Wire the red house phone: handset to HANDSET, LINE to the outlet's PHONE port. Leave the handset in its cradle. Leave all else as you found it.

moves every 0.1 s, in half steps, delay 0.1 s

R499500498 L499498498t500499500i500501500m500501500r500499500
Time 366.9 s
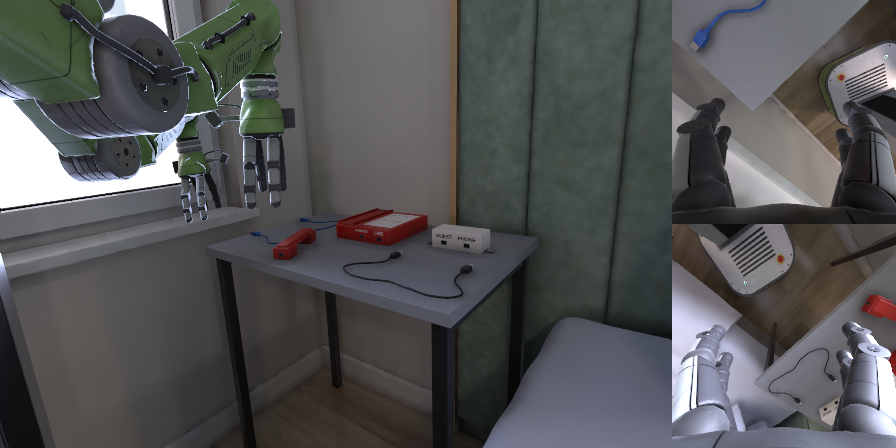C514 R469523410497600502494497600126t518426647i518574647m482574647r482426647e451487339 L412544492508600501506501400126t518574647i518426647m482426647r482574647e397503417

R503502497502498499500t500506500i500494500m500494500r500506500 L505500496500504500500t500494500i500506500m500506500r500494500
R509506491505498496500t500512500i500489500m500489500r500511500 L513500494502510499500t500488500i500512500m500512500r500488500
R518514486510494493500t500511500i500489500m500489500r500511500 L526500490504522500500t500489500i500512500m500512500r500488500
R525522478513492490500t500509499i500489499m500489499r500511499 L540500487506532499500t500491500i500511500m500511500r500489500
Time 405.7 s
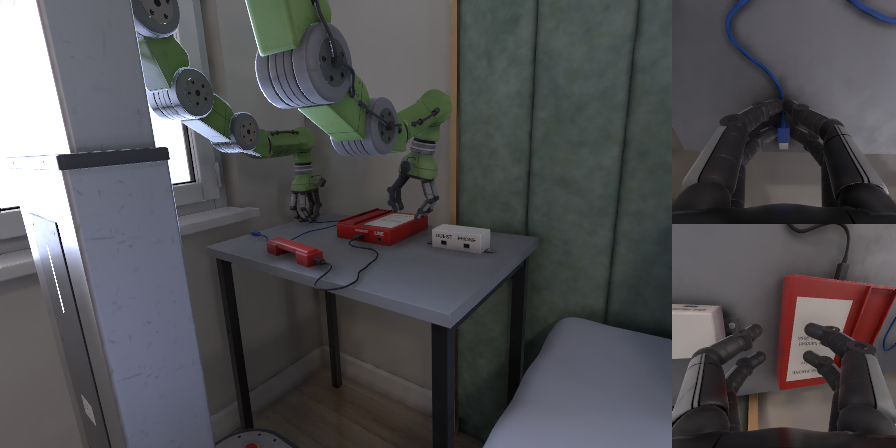C514 R545553491480597514421476556046t519469647i518531647m482531646r482469647e512500420 L472569563500600500433500425000t518505649i518492648m482485647r482515646e436496496

Lt500477487i500530482m500528486r500473487
Lt500467478i500542468m500541474r500461475
Lt500467476i500544464m500542471r500459472
Lm500542471
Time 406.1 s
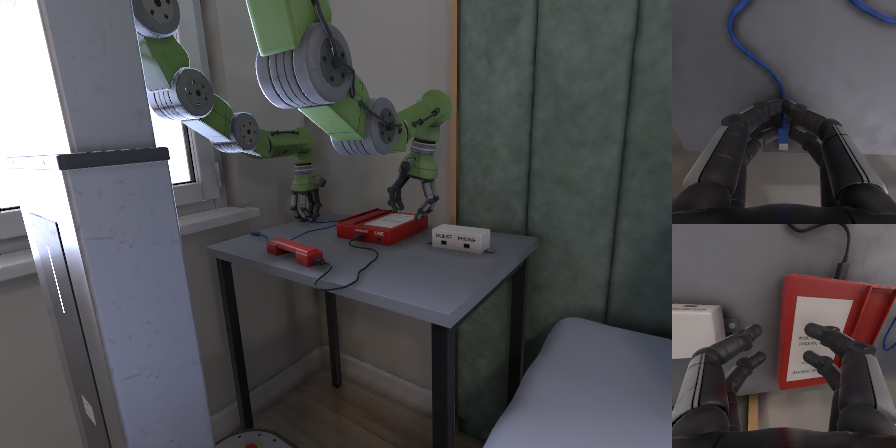C514 R545553491480597514421476556046t519469647i518531647m482531646r482469647e512500420 L472569563500600500433500425000t518501647i518494648m482488646r482512646e436496496

hold
hold
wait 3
R500508500 L498490496
R500518500 L498476496
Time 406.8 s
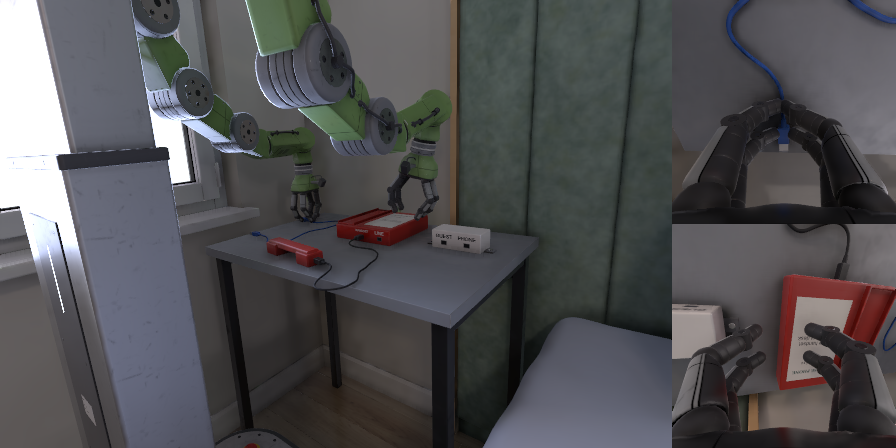C514 R545553491480597514421476556046t519469647i518531647m482531646r482469647e512500420 L472569563500600500433500425000t518501647i518492648m482488646r482512646e436496496

R498526498 L501456492502502500500
R498530498 L502444480504508498500
R498526498 L504450449507520493500
R498522496502500498500 L507464419513532488500
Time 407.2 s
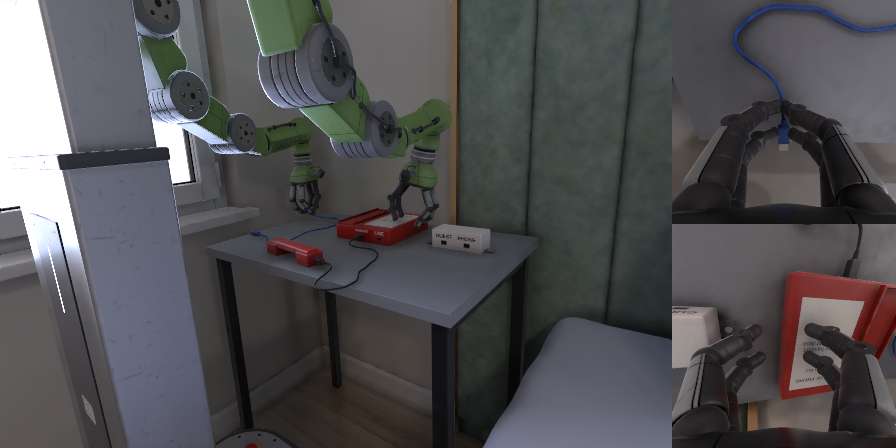C514 R545559491480597513421476556046t519469647i518531647m482531646r482469647e512501420 L472560561502600502431503428000t518501647i518492648m482488646r482512646e435497492

R500516496 L508482396517542486500
R500516496e500500500 L507490388519546486500e451556389
R500514496500500500500 L509494386521546488500
L513496388523546489500
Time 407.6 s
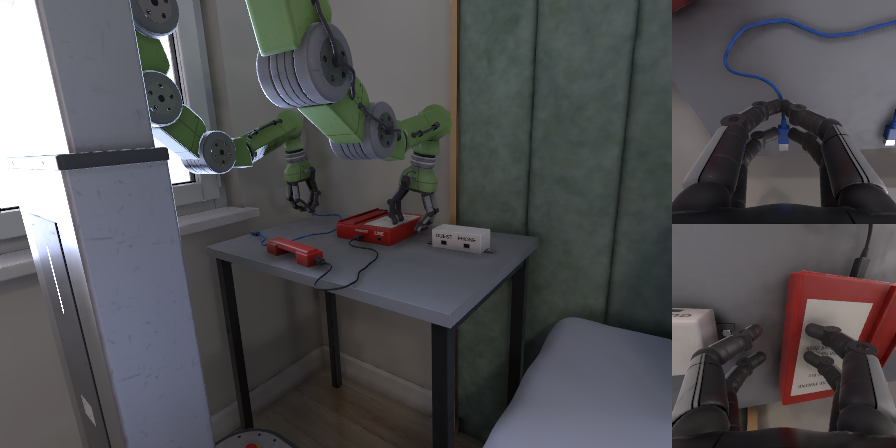C514 R545561491480597515420475555047t519469647i518532646m482532646r482469647e512501420 L474556540514598513414518453000t518501647i518492648m482488646r482512646e426507471

Ri500499501 L517498389521546494500
Rm500499501 L522498391520548498500
L528496392516548502500
Rm500498501 L534496393511548505500
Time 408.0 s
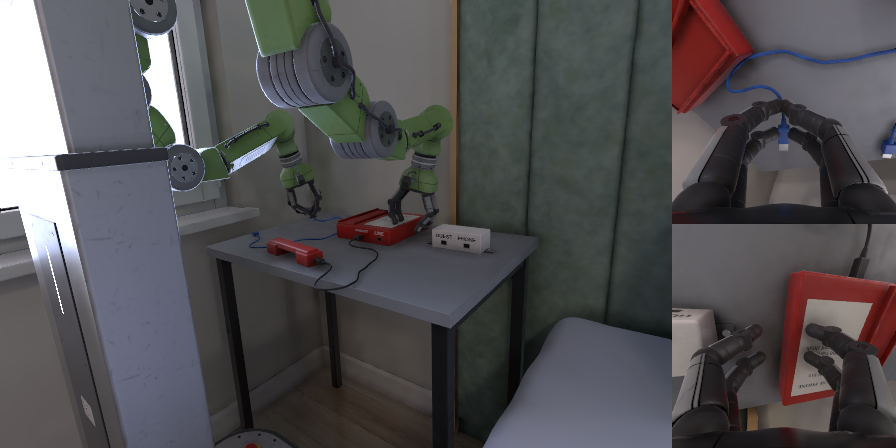C514 R545561491479597515421475555047t519469647i518532646m482532646r482469647e512501420 L478555517523595522404526487000t518501647i518492648m482488646r482512646e414513451

Ri500498501 L543496398505548509500
L549496402502548514500
L560496405498548520500m500541471
L566496410495546525500
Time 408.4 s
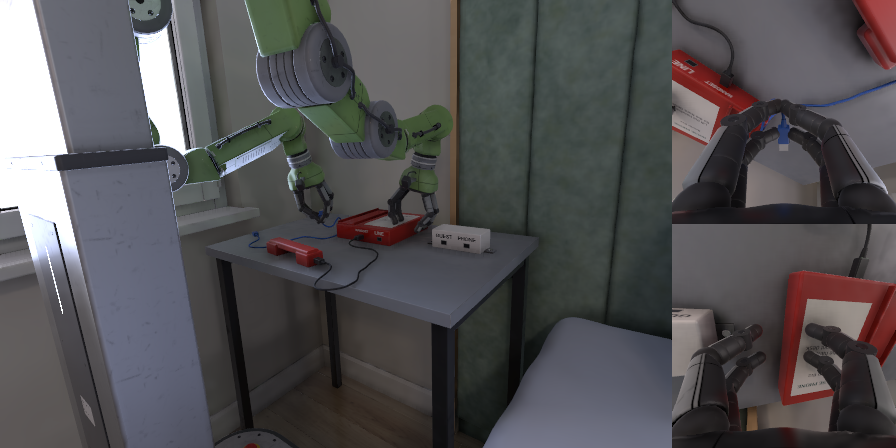C514 R545561491479597515421474555047t519469647i518532646m482532647r482469647e512501420 L487554496522596519404518521000t518501647i518492648m482488646r482512646e409513446

L571496413489546527500
Rm500498501 L573496417483546528500
Ri500498502 L572498423481544524500
L567502432482540520500e588478514
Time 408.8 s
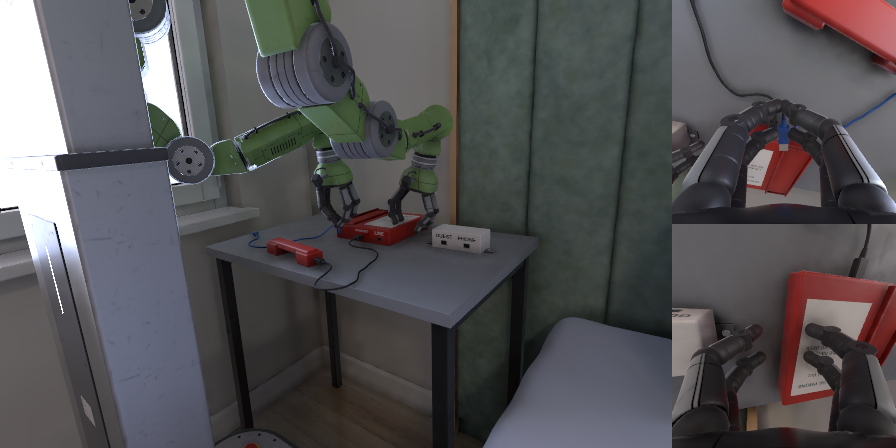C514 R545561491479597515421474555047t519469647i518532646m482532647r482469647e512501420 L501554478507599507414503550000t518501647i518492648m482488646r482512646e422509451

Re496504500 L555516453486530516500e574490512
Ri500497501 L544532477489520509500
Rm500497500 L530544501494510505500
L520548514498504500500
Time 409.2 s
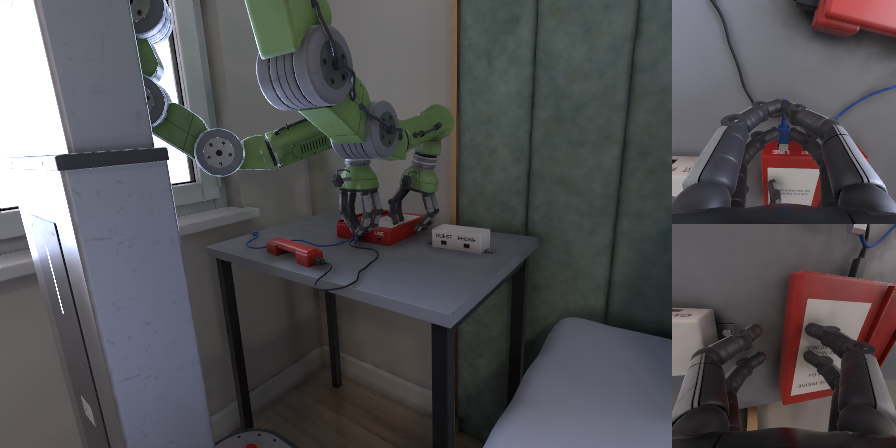C514 R545561491479597515421474555047t519469647i518532647m482532647r482469647e512501420 L512559470497600498425500566000t518501647i518492648m482488646r482512646e438507453

Ri500497500m500497499 L512540517
L508530513
Ri500497500 L505516507
hold
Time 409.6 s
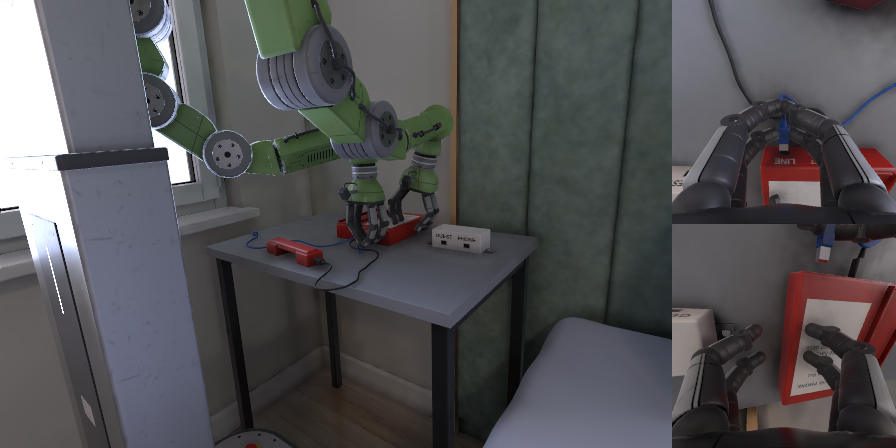C514 R545561491479597515421474555047t519469647i518531647m482531647r482469647e512501420 L514566473497600497425500566000t518501646i518492648m482488646r482512646e442508455

L498502500
hold
hold
hold
hold
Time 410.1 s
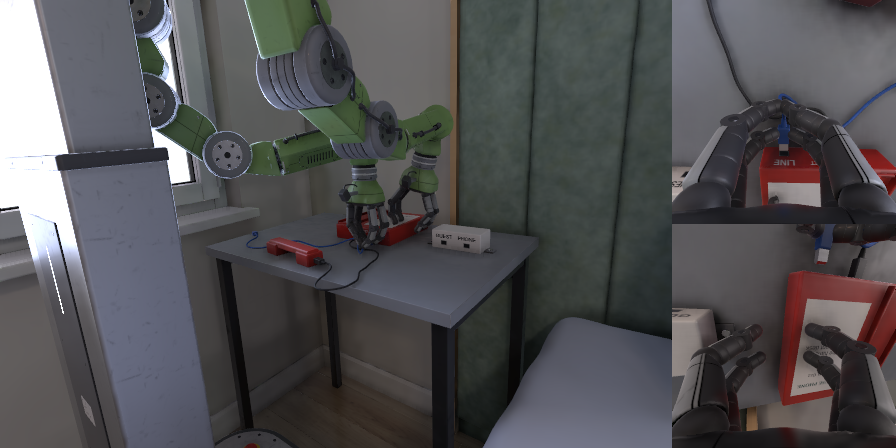C514 R545561491479597515421474555047t519469647i518531647m482531647r482469647e512501420 L514566473498600497425500566000t518501646i518492648m482488646r482512646e441508455

hold
hold
Rm500497500
hold
Ri500496501
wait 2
Ri500496500
hold
L500500502498500500500
Rm500496499 L503500506496502502500
L505500507494504505500
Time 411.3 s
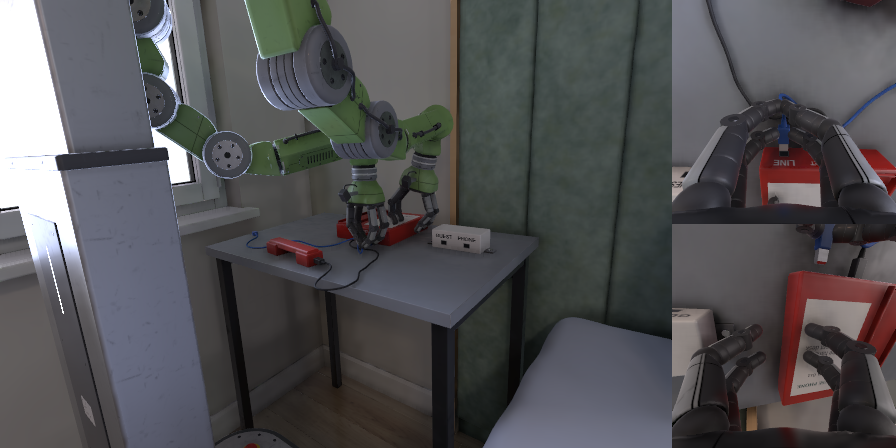C514 R545561491479597515421474555046t519469647i518531647m482531647r482469647e512501420 L514566473498600497425500566000t518501646i518492648m482488646r482512646e442508455

L505500509493504505500
L505498511493502505500
Rm500497500 L507500511
L509500509500500500500
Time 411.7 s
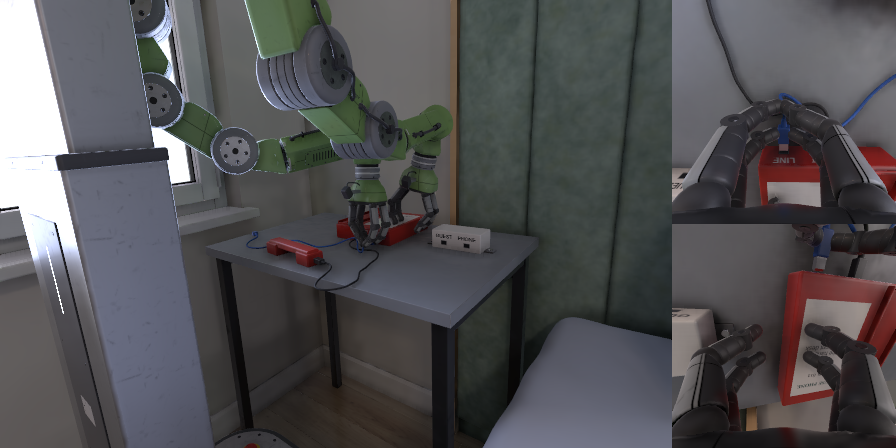C514 R544561491479597515421474555046t519469647i518531646m482531646r482469647e512501420 L515566474494600493427501568000t518501646i518492648m482488646r482512646e445506457

L507500507504500498500
L507498507
L507500507504500496500
Ri500496501 L507500509
